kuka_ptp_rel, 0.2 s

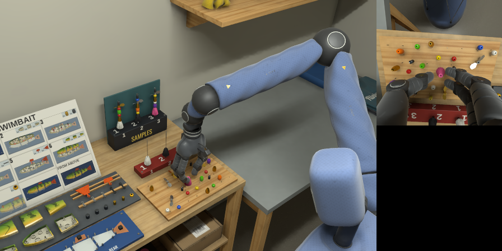R joints 135 18 -115 114 -64 35 90, 636 13 943, 0 0 -100, -7 100 0, 24, tips 0 -24 177, 15 23 178, -15 23 178. Torso joints 441. Base. Camera -211 671 1937, 65 -49 -59, -57 -82 5

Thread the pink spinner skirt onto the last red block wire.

PTP_REL {A1 -0.77, A2 -0.06, A3 -0.06, A4 0.30, A5 0.21, A6 -0.93, A7 0.35}
GRIP(24.7)
